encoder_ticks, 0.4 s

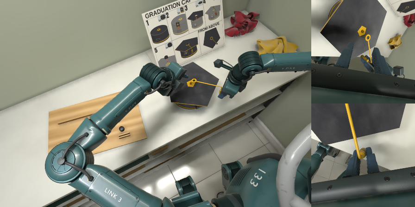R joints 92 35 -92 108 -92 81 -153, 445 -87 101, 10 12 -99, 72 -70 -1, 15. L joints 102 47 -96 107 -78 51 -96, 502 81 191, 29 -56 -77, 34 -69 63, 42. Torso joints 306. Base. Camera 139 246 754, 47 -7 -88, -28 -96 -7
3097,2452,1005,3278,1000,2964,309,15,3213,2588,954,3262,1161,2632,959,42,306,0,0,2048

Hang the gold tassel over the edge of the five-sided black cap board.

3092,2434,999,3259,990,2961,309,7,3212,2588,954,3262,1160,2631,960,42,306,0,0,2048
